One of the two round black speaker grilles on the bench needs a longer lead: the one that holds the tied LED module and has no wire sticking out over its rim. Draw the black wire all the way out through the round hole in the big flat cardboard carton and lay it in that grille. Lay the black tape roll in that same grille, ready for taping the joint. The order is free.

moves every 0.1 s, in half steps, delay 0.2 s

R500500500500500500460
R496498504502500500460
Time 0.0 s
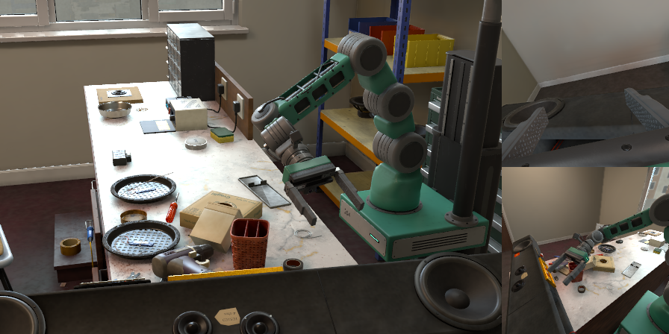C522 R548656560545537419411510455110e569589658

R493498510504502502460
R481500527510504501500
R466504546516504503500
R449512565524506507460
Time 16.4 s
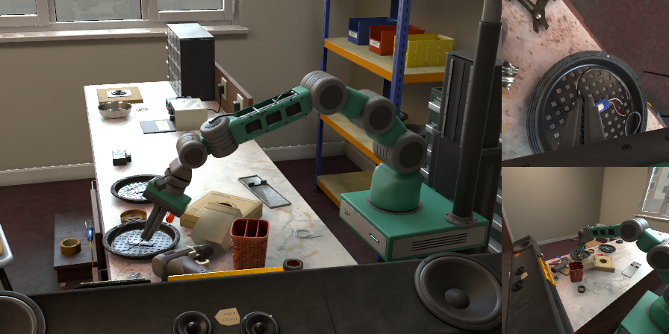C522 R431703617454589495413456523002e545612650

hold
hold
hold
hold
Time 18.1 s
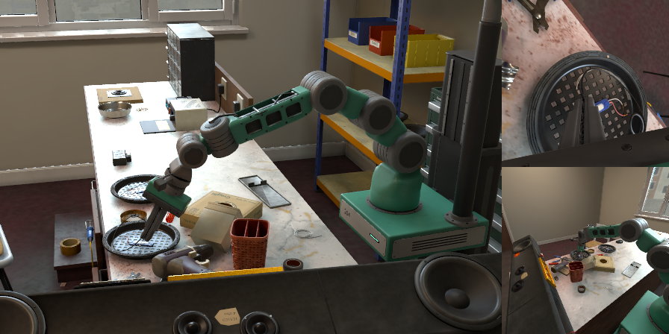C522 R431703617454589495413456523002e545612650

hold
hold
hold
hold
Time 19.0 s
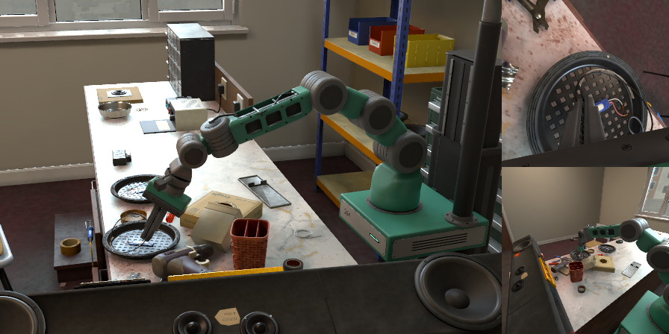C522 R431703617454589495413456523002e545612650

hold
hold
hold
hold
hold
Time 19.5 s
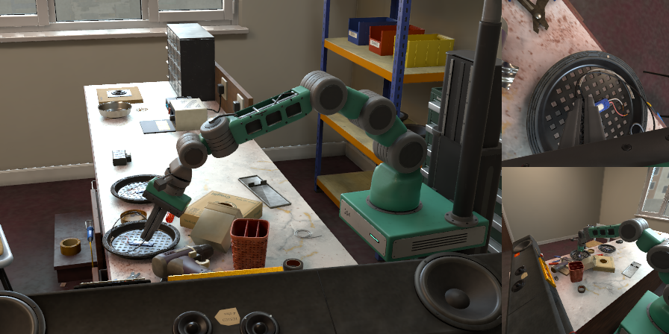C522 R431703617454589495413456523002e545612650

hold
hold
hold
hold
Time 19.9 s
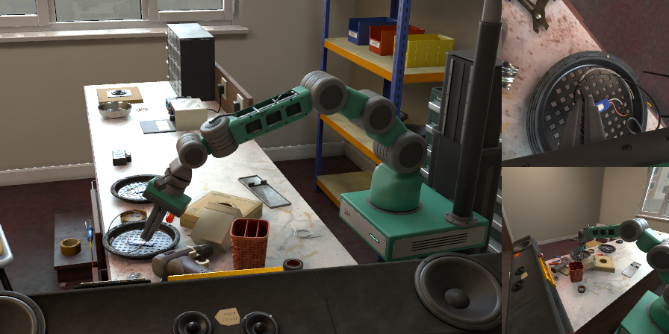C522 R431703617454589495413456523002e545612650

hold
hold
hold
hold
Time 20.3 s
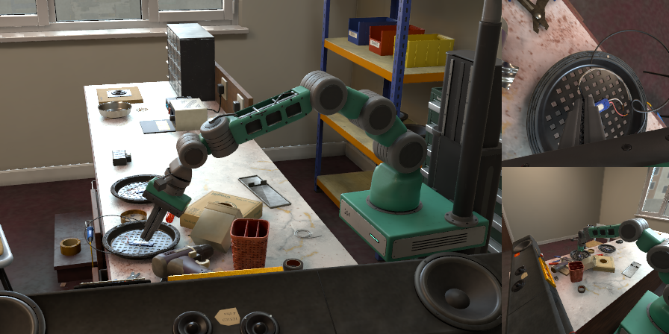C522 R431703617454589495413456523002e545612650

hold
hold
hold
hold
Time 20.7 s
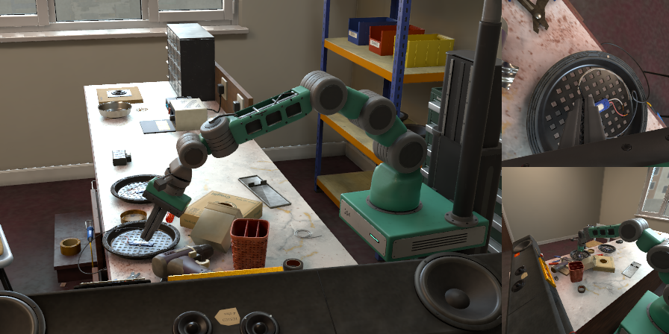C522 R431703617454589495413456523002e545612650

hold
hold
hold
hold
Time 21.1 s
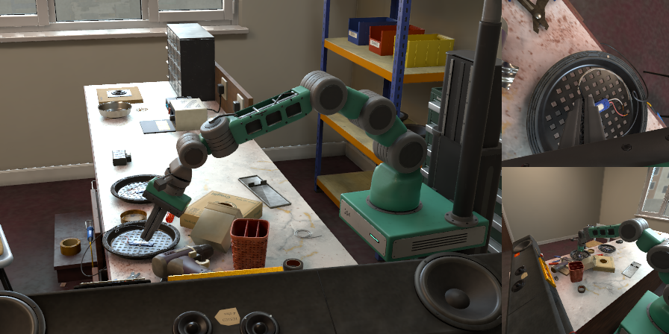C522 R431703617454589495413456523002e545612650

hold
hold
hold
hold
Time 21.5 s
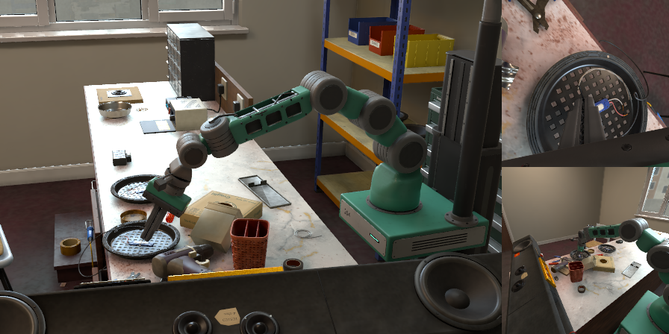C522 R431703617454589495413456523002e545612650

hold
hold
hold
hold
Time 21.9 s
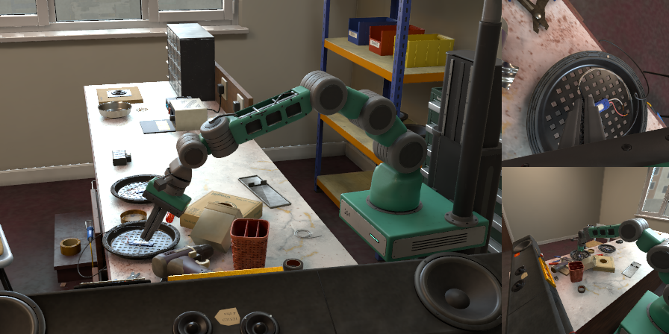C522 R431703617454589495413456523002e545612650

hold
hold
hold
R502492500
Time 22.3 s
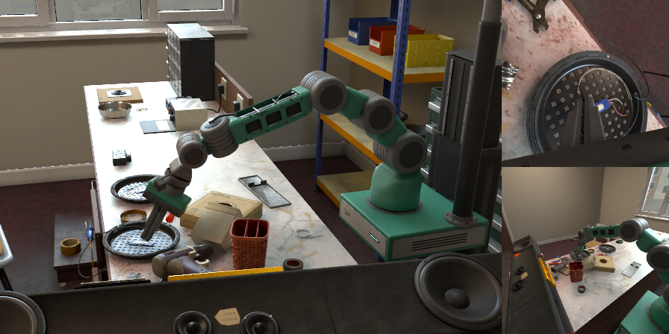C522 R431703617454589495413456523002e545612650

R504482502
R506464504
R510450505
R514436507500500498500
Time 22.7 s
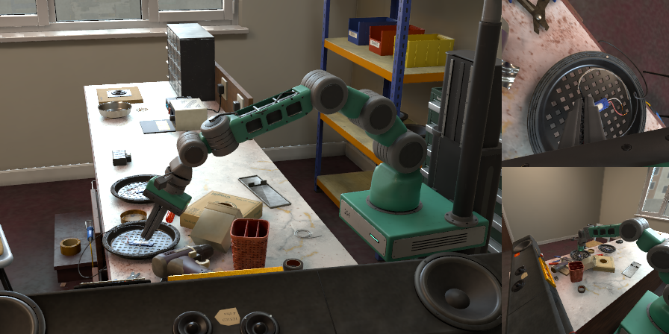C522 R431702617454589495413456523002e546611650

R516428507
R516426509498500498500
R521430511
R525436515
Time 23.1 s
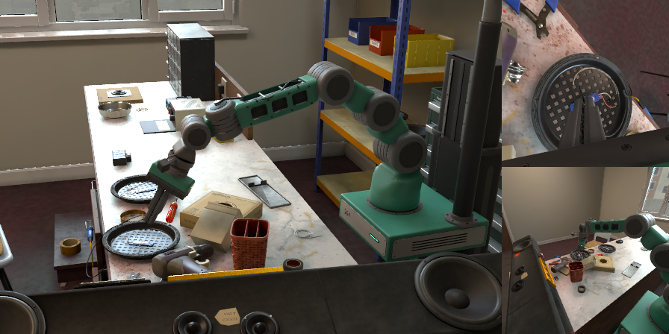C522 R434689618454589495413456523002e550605652

R531444514
R537454518498500498500
R541460522
R543464524498500498500
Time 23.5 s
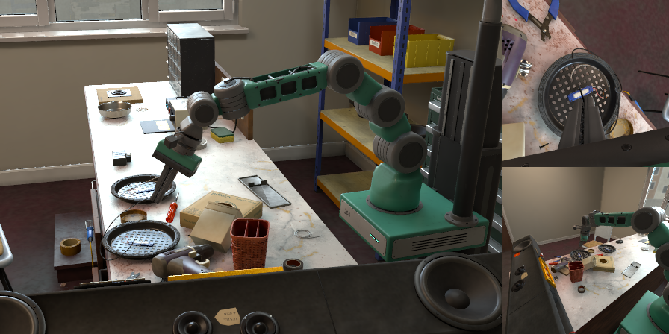C522 R439676621454589494413457523002e556598655

R543466522
R539470518498498498500
R535474516
R525482513
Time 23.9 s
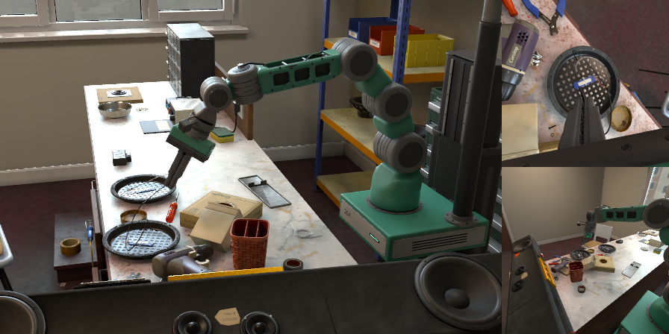C522 R447669625455589492413458524002e565591659

R514488507
hold
R502498502
hold
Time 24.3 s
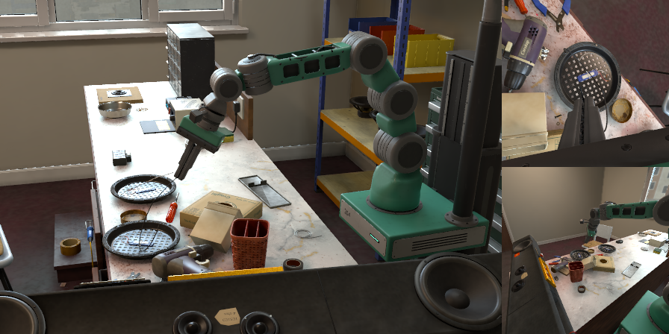C522 R453664628455589491412458523002e571588661

hold
hold
hold
hold
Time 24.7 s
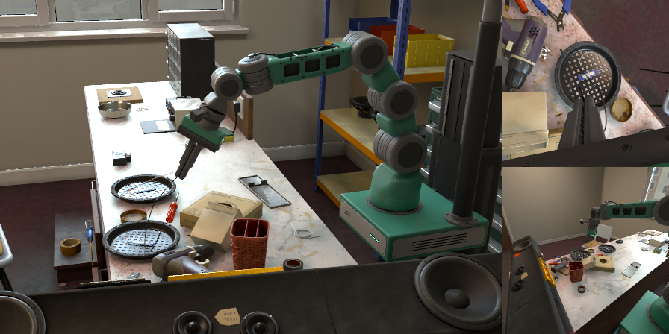C522 R453664628456589491412458523002e571588662

hold
hold
hold
hold
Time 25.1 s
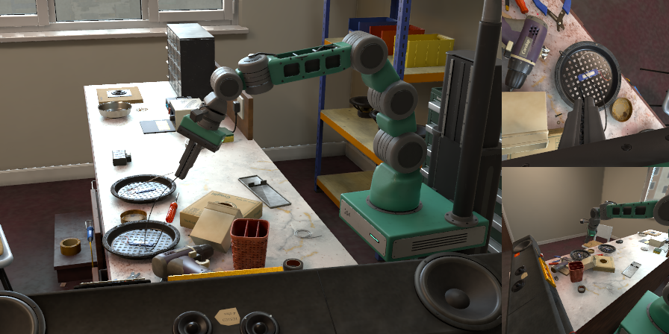C522 R453664628456589491412458523002e571588662

hold
hold
R498504502
R496510506
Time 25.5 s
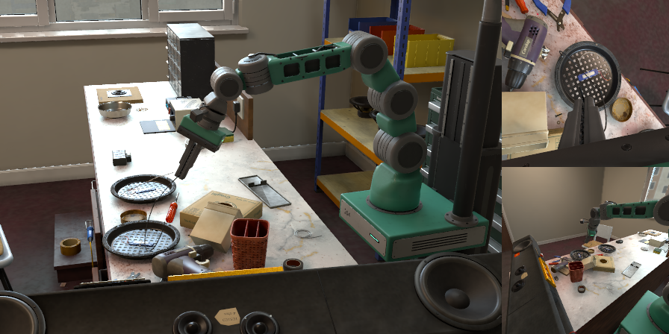C522 R453664628456589491412458523002e571588662

R495518512
R495526516
R493534520
R493542520498502500500
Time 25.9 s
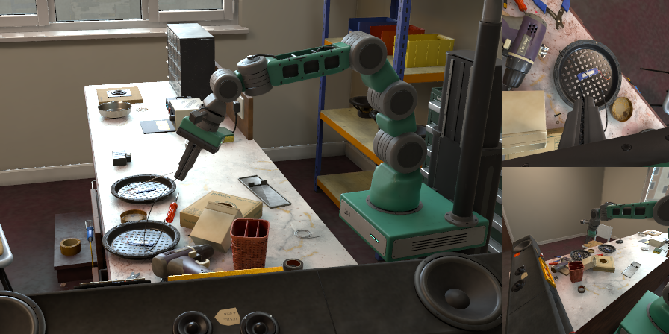C522 R453666629456589491412459523002e570588662

R493546516
R497550510498504500500
R498552504498504500500
R498552502498506500500
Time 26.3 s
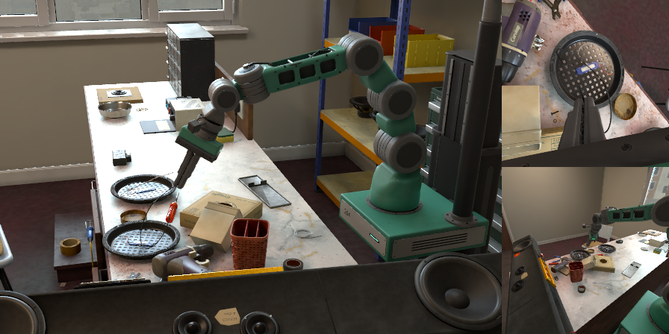C522 R451674633456589491412459524002e568590663

R496552498496508500500
R494550492494512498500
R491548488492516498500
R487546485490520499500
